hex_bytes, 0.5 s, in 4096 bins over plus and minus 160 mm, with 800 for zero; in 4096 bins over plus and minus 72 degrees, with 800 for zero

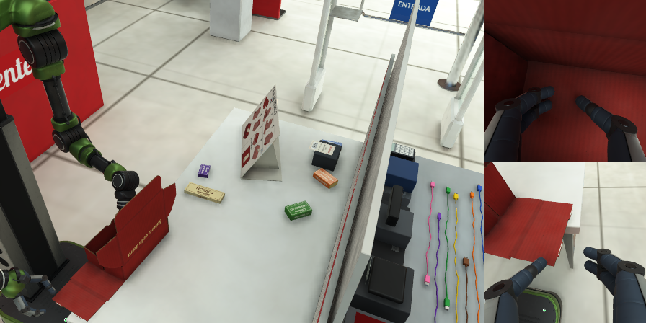R -572 1234 708, 69 72 -10, -17 3 -99, 56, tips 0 -37 145, 12 36 146, -12 36 147. L -312 1240 990, 38 92 -9, -41 7 -91, 33, tips 0 24 145, 12 -24 146, -12 -26 146. Base. Camera 1261, 4 65 76, 100 -6 0

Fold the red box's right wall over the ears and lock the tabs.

64B7898648258B682F8DF800800800800800800800800800800800800800800800B6E800811804800800800800800800800800800
